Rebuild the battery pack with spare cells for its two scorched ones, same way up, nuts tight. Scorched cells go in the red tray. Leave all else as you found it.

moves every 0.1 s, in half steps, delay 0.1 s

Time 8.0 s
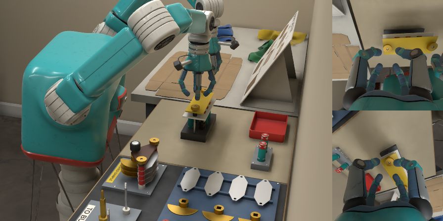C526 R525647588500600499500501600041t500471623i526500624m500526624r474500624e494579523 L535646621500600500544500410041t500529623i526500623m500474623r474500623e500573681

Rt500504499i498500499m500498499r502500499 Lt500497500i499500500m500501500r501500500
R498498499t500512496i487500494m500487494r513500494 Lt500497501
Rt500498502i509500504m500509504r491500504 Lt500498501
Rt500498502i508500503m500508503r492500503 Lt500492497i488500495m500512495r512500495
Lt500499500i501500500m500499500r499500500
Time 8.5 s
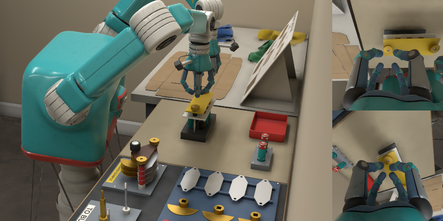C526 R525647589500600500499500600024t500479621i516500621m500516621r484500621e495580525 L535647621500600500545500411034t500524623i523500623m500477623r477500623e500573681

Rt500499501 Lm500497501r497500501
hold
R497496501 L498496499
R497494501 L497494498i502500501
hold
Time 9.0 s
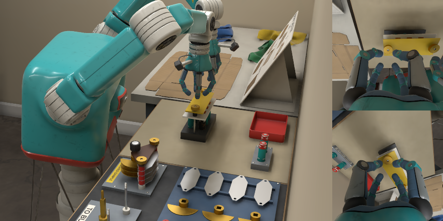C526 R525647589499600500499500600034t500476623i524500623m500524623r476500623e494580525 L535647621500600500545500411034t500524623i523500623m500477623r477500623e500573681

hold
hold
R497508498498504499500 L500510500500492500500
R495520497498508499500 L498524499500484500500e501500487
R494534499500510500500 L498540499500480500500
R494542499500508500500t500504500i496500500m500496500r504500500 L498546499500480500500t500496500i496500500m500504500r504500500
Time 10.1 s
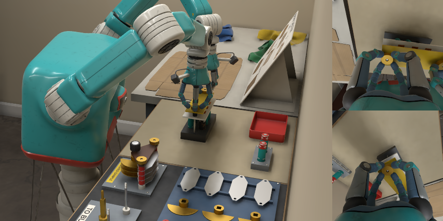C526 R524658588500600500507500600024t500482623i519500623m500519623r481500623e497582525 L535659621500600500559500419024t500519623i520500624m500481623r481500623e503574677

Rt500500499i495500500m500500499r499500500 Lt500501500m500500499r506500500
Rt500507497i492500496m500491496r510500496 Lt500493497i489500496m500509496r508500496
Rt500512494i486500492m500485492r518500492 Lt500487494i482500492m500515492r514500492
Rt500513494i485500491m500483491r518500491 Lt500486494i480500491m500517492r515500491
Rr516500492 Lt500487494i480500490m500517491r516500491
R498496499500472500500t500514493i482500490m500481490r519500490 L497498501500474500500t500485492i478500488m500520489r519500489
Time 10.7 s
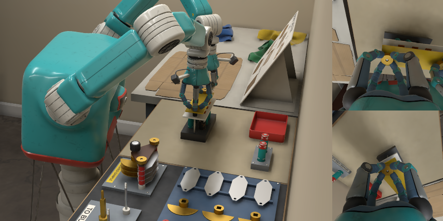C526 R524658588500600500507500600020t500484623i516500623m500517623r482500623e497582525 L535659621500600500559500419020t500517623i519500623m500484623r485500623e503575677

R498496499500426500500t500515491i480500488m500479488r521500488 L498498499500426500500t500484491i476500486m500522487r521500487e489490487
R500496500502394501500t500514493i482500490m500481490r519500490 L498496499500392500500t500486493i480500489m501519490r518500490e494494490
R500496500502382501500t500515492i480500488m500479488r521500488 L500496500500382500500t500489495i483500492m501515492r514500492e501500498
R499496502500380500500t500511494i486500492m500484492r516500492 L500496500500380500500m501515492e503502499
R497496501500378500500 L500496500500380500500m501516492e501502498
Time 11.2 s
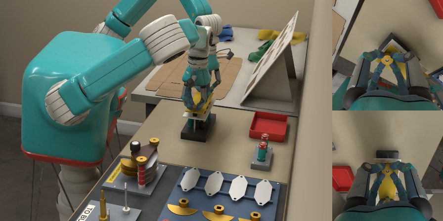C526 R525658588499600500442500582019t500484623i515500623m500517623r483500623e501588522 L535659621500600500597500474019t500517623i518500623m500484623r485500623e501573676

R497496501502380501500e515528490 L500496500500380500500m501516492e500500496
R496496502502380501500i485500492 L500496500500380500500e500500496
R498496503500380500500t500513494i483500491m500482491r518500491 L500496500500380500500e504502500
R498496503500378500500t500514492i481500489m500480489r520500489 L500496500500378500500e503502502
R498496503500378500500t500513494i483500491m500482491r518500491 L500496500500378500500e498498496
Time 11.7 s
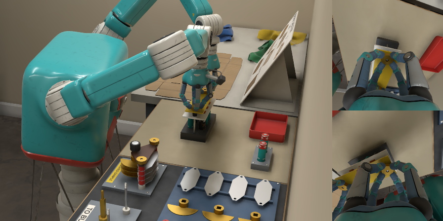C526 R525658588500600500401500485019t500484623i516500622m500517623r483500623e505595519 L536659621500600500566500575020t500517623i518500623m500484623r485500623e502573676

R496496502502380501500t500514493i481500489m500479489r519500490 L500496500500380500500t500487494i481501491m501516492r516501492
R497496501502408501500t500507497i490500495m500489495r510500496 L500496500500408500500t500493497i490500496m501509496r508500496
R497496501500454500500t500500499i499500500m500499500r501500500 L500496500501454498500t500500499i499500500m500500501r501500500
Rt500499500i502500500m500502500r499500500 L497498501t500501500i501500500m500498500r499500500
R497498501t500498500i503500500m500503500r497500500 Lt500502500i503500500m500497500r497500500
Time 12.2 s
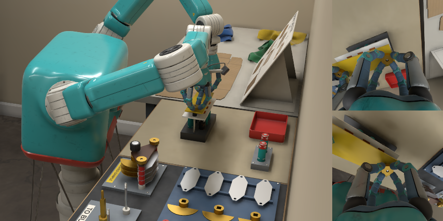C526 R525657588500600500448500415020t500483623i516500623m500517623r482500623e508602518 L536659621500600500486500599021t500518623i519500624m500483623r484500623e499571672

R497500501500528500500t500497499i503500499m500503499r496500499 L496498500500528500500t500503500i504500499m500496499r496500499
R497496501500574500500t500493500i507500500m500506500r494500500 L496496500500574500500t500507500i506500500m500493500r492500500
R497494501500608500500 L497494501499608502500i505500500
R498494499500618500500e483466506 L497496501499618502500t500503500i503500500
R498496499498620499500t500498500 L497496501500618500500
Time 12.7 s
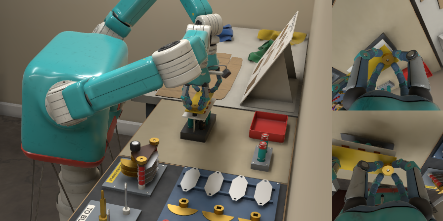C526 R525657588500600500415500447033t500477623i523500623m500523623r477500623e507599518 L536659621500600500532500595034t500525623i524500624m500477623r477500623e502574677

R498496499498620499500 L497496501498620499500
R499496502499618497500 L498496499498620499500
R500498500501620498500 L500498500500620500500e523528520
R498498499500620500500 L499498502500618500500
R498498499500620500500 L497498501500618500500
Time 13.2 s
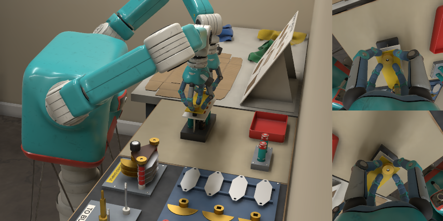C526 R525657588500600500415500552037t500475623i525500623m500525623r475500623e502590521 L536658621500600500599500514036t500525623i525500623m500475623r475500623e509582684

R497498501498620499500t500504500i495500500m500495500r505500500e477464519 L497500501500620500500t500495500i494500500m500505500r505500500
R497500501498618499500 L498500499500620500500
R498500499500592500500t500504500i495500500m500495500r505500500 L498500499498594499500t500495500m500505500r505500500e511518509
R500498500500546500500t500504500i495500500m500494500r506500500 L497500501498546499500t500495500i494500500m500506500r506500500
Rt500504500i495500500m500495500r505500500 L497498501t500495500i494500500m500506500r505500500
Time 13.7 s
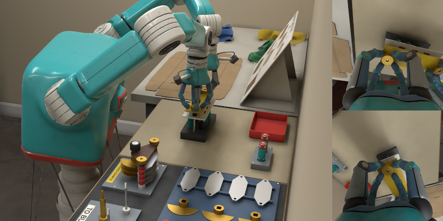C526 R525658588500600500501500600029t500479623i521500623m500521623r479500623e497582525 L536659621500600500563500422028t500520623i521500623m500479623r479500623e515590688

Rt500504500i497500500m500494500r506500500 Lt500495500i494500500m500506500r506500500
R498498499t500501500i498500499m500498499r502500499 Lt500498499i497500499m500503499r503500499
R498498499500474500500t500506497i489500495m500489495r511500495 L498498499500472500500t500492496i488500494m500511494r511500494
R497498501500426500500t500511494i481500490m500481490r518500490 L498498499500426500500t500486492i480500489m500519489r519500489
R497498501502392501500t500514492i478500487m500478487r522500487 L498498499500394500500t500484492i478500487m500522488r521500488
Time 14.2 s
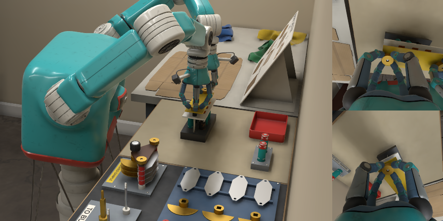C526 R525658588500600500499500600023t500482623i519500624m500518624r483500624e497583525 L536659621500600500564500423022t500518624i518500624m500482624r482500624e514589688

R496498500502380501500t500513493i479500488m500479488r520500488 L498496499500380500500m500520488
R497496501500380500500t500512494i480500490 L498496499500378500500t500486493m500520489e477468480
R497496501500380500500i481500490m500480489r519500489e516528488 L498496499500380500500i480500489r519500490
R497496501500380500500t500511494 L498496499500380500500
R498496499500378500500m500481489 L498496499500380500500
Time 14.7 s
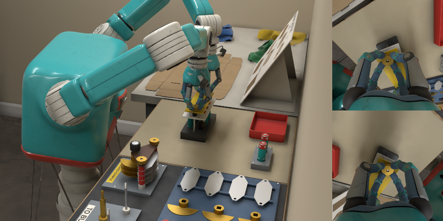C526 R525658588500600500413500549020t500483622i517500623m500516623r484500623e502591521 L536659621500600500598500518019t500516623i517500623m500483623r483500623e509582684

R498496499500380500500 L498496499500380500500
R498496499502380501500 L498496499500380500500
R497496501502380501500e513526494 L500496500500380500500e470468464
R497496501500380500500 L498496499500378500500
R497496501500406500500t500506498i490500496m500490496r510500496 L498496499500406500500t500493497i490500496m500510496r510500496
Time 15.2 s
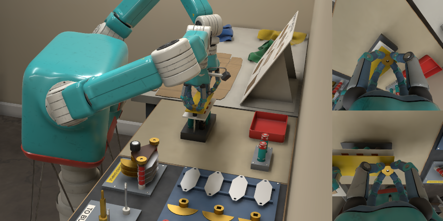C526 R525658588500600500418500443020t500483622i518500623m500517623r484500623e507599518 L536659621500600500528500596019t500516623i517500623m500483623r484500623e502574677

R497496501500454500500t500499500i499500500m500499500r501500500 L498496499500456500500t500499500i499500500m500500501r501500500
Rt500498500i501500500m500501500r499500500 Lt500501500i501500500m500498500r499500500
R497498501t500497500i502500500m500502500r497500500 L499498502t500502499i502500499m500497499r497500499
R500500500500528500500t500497499i503500499m500503499r496500499 L499498502500528500500t500503499i503500499m500497499r497500499
R500498500500574500500t500495500i504500499m500506499r493500499 L497494501500574500500t500507499i507500499m500493499r493500499
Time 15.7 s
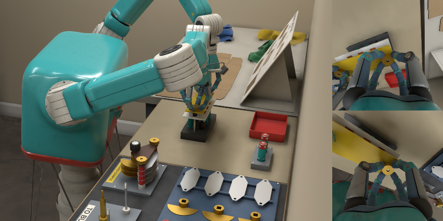C526 R524658588500600500448500415025t500481622i520500623m500519624r482500623e508602518 L536659621500600500486500599024t500519624i519500624m500481623r481500623e499571673

R500494500500608500500i505500500r494500500 L497494501500608500500t500506500m500494500r494500500
R498492499500618500500t500497501i503500500e483464506 L497494501500618500500
R498494499499620497500 L497496501500618500500r498500501
R497496501498620499500 L497496501500618500500
R497498501500618500500t500499500r499500500 L500498500500620500500
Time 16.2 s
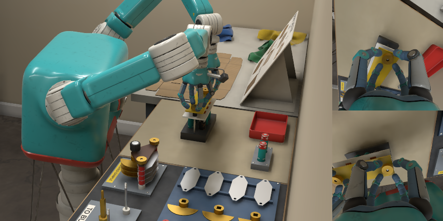C526 R525657588500600500401500489035t500476623i525500623m500524623r476500623e505595519 L536658621500600500569500572037t500525623i525500623m500475623r475500623e506578681

R500498500500618500500 L500498500500620500500e522528517
R498498499498620499500 L498498499500618500500
R497498501498620499500 L496498500500620500500i499500500
R497498501501618498500t500504500i496500500m500496500r504500500e477466517 L499500502500618500500t500495500i496500500m500504500r505500500
R500500500501620498500 L499500502498618499500
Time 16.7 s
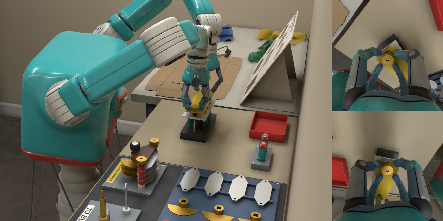C526 R524657588500600500445500584037t500475623i525500623m500525623r475500623e500587522 L536658621500600500595500470037t500525623i526500623m500475623r475500623e512586686

R498500499500594500500i496500500r504500500 L497500501498594499500i496500500m500504500r506500499e513520510
R498498499500546500500t500504500i496500500m500496500r504500500 L498498499500546500500t500495500i496500500m500504500r506500499
Rt500504500i496500500m500496500r504500500 Li496500500m500504500r505500500
Rt500504500i496500500m500496500r504500500 Lt500495500i496500500m500504500r504500500
Rt500504500i496500500m500496500r505500500 L497498501500500500500t500495500i496500500m500505500r502500500
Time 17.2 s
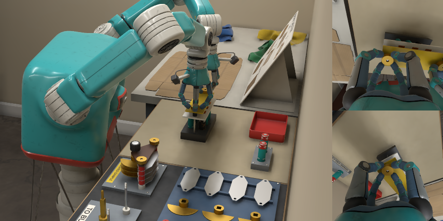C526 R525658588500600500507500600026t500481623i519500623m500520623r480500623e497582525 L536659621500600500559500419025t500518623i520500623m500480623r482500623e515590688

Rt500502500i501500500m500501500r502500500 Lt500501500i496500500m500505500r499500500
R497498501500474500500t500504498i493500497m500493497r507500497 L497498501500474500500t500499500i499500500m500501500r501500500
R497498501500426500500t500509495i485500492m500485492r514500492 L497498501500426500500t500493497i493500497m500508496r509500496
R497498501500392500500t500511494i483500491m500483491r517500491 L497498501500392500500t500488494i487500493m500514492r516500492
R497496501500380500500t500508496i487500494m500487494r513500493 L497498501500382500500i487500493m500513493e478468485
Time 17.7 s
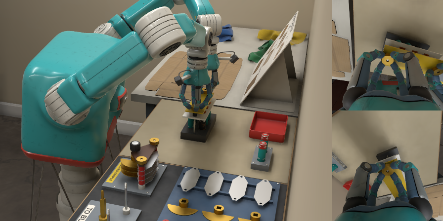C526 R525658588500600500482500598021t500483623i517500623m500518622r483500623e498584524 L536659621500600500576500436021t500517624i518500623m500483623r483500623e514589688

R497496501500380500500 L497496501500380500500
R497496501500380500500 L496496502500378500500t500489495m500513494
R497496501500380500500t500508496i487500494m500487494r514500493 L497496501500380500500i487500494
R497496501500380500500 L496496500502380501500m500514493r515500493
R497496501500380500500t500509496i486500493m500486493e515526495 L496496500502380501500t500488494i486500493m500515492r516500492e471466470
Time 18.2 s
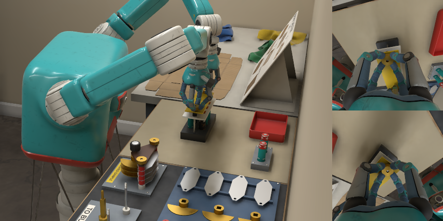C526 R525658588500600500404500528020t500484622i517500622m500517622r483500622e504593520 L536659621500600499592500539019t500516623i517500622m500483623r484500623e508581683

R497496501500380500500r515500493 L498496499501380498500i485500493
R497496501500380500500 L498496499501380498500i485501492m500516492
R497496501500380500500t500510495i485500493m500485493r515500492 L498496499500380500500t500487494i484501492r517501492
R497496501500406500500t500505498i492500497m500492497r508500497 L498496499500408500500t500493497i492500496m500508496r509500496
R497496501500456500500t500499500i499500500m500499500r499500500 L498496499500456500500t500500499i499500500m500500501r500500501
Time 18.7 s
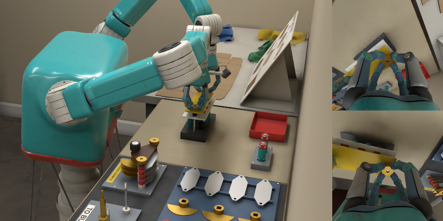C526 R525658588500600500439500421020t500484622i517500622m500517622r483500622e508602518 L535659621500600500496500600019t500516623i517500622m500484622r484500623e499572674

R497498501t500498500i501500500m500501500r498500500 Lt500501500i502500500m500498500r499500500
Rt500497500i503500500m500503500r497500500 L500498500t500502500i503500500m500497500r497500500
R497498501500526500500t500497500i503500500m500504500r497500500 L500498500500528500500t500503499i504500499m500496499r496500499
R498496499500574500500t500495500i505500500m500506500r495500500e491480504 L500496500500576500500t500507500i507500500m500493500r493500500
R500494500500608500500t500495500i505500500r495500500 L497494501500608500500t500507499i505500500m500495500
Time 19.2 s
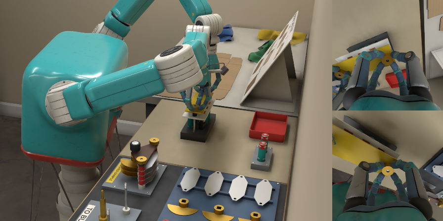C526 R524658588500600500442500418026t500480623i520500623m500520623r480500623e508602518 L536659621500600500493500600025t500519623i520500623m500481623r481500623e500572674

R500494500500618500500 L497494501500618500500t500504500
R498496499500618500500e483466509 L498496499500618500500m500498500
R498496499500620500500 L500498500500620500500
R497496501499620497500r499500500 L499496502498620499500e524528523
R497498501498620499500 L497496501500618500500
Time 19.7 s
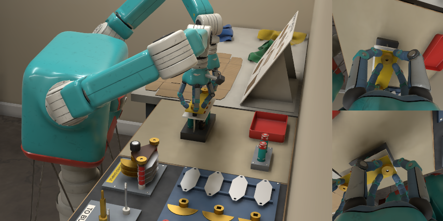C526 R525657588500600500401500510036t500475623i525500623m500525623r476500623e504594519 L536658621500600500583500555036t500525623i525500623m500475623r475500623e508580682

R497498501500620500500 L497498501500620500500i500500501
R500498500500620500500 L497500501500620500500
R500498500498620499500t500504500i495500500m500496500r504500500 L497500501500620500500t500496500i496500500m500504500r505500500e517528514
R497500501498620499500 L497500501500618500500i495500500
R498500499501594498500m500496500r504500500 L498500499500592500500t500495500i495500500r505500500
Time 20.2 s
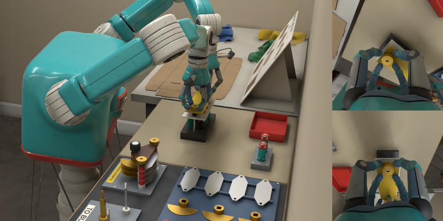C526 R525658588500600500465500594035t500476623i524500623m500525623r475500623e499586523 L536659621500600500587500450035t500524623i524500623m500475623r476500623e513588687

R500498500501546498500t500504500i495500500m500495500r505500500 L498498499500546500500t500496500i495500500m500504500r506500500
Ri495500500 Lt500496500i495500500m500504500r505500500
Rt500504500i495500500m500495500r505500500 Lt500496500i495500500m500504500r506500500
Rt500504501i500500499m500495500r505500500 Lt500496500i499500499m500502500r501500499
Rt500500501i500500499m500495500r505500500 Li500500499m500499500
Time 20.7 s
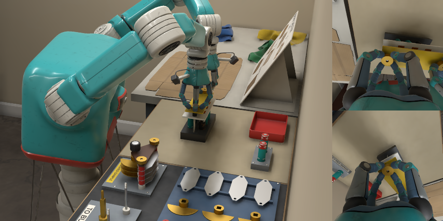C526 R525658588500600500507500600023t500482623i518500624m500519623r482500623e497583525 L536659621500600500558500419024t500518623i519500624m500480623r482500624e515591688

R498498499500472500500t500502499i494500498m500496498r504500498e503502499 L499498502500474500500t500496498i490500496m500508497r510500496
R497498501500426500500t500507495i485500494m500489494r510500494 L499498502500426500500t500491495i483500492m500516492r518500491
R497498501500394500500t500510494i483500492m500486492r513500492 L500498500500392500500t500487493i479500489m500521489r523500488e482472487
R498498499499382502500t500509495i484500493r513500493 L500498500500382500500i481500490m500519490
R498496499500380500500i485500493r512500494 L500496500500380500500t500489494
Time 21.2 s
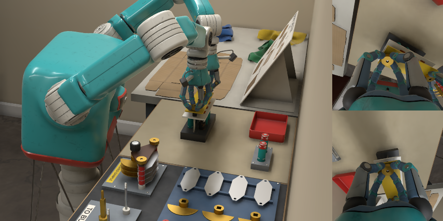C526 R525658588500600500461500592020t500483622i517500623m500516623r484500622e499586523 L536659621500600500589500454020t500515622i516500623m500482622r483500623e513588687

R498496499500380500500t500509496i485500493m500486493r513500494 L500496500500380500500
R498496499500380500500t500508496m500487493r512500494 L500496500501380498500e475466479
R497496501500380500500t500509496m500486493r513500494 L500496500501380498500
R497496501502378501500t500508496m500487494 L498496499500378500500
R497496501502378501500e513526494 L498496499500378500500
